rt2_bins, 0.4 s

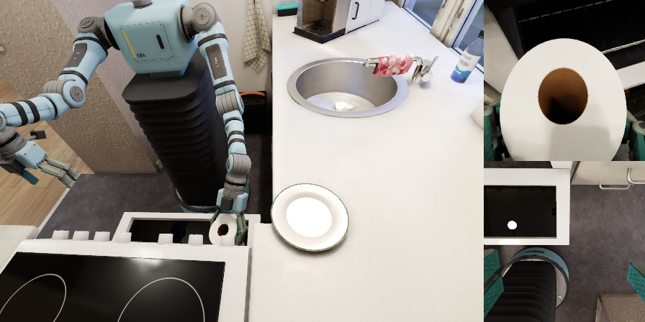R 553 -212 938, 0 0 -100, 0 -100 0, 120. L 615 280 736, 65 -21 -73, -31 -95 0, 81. Camera 914 443 1419, -66 -15 -73, -9 99 -12

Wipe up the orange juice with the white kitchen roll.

0 128 128 128 128 128 128 0 126 116 127 127 128 124 96
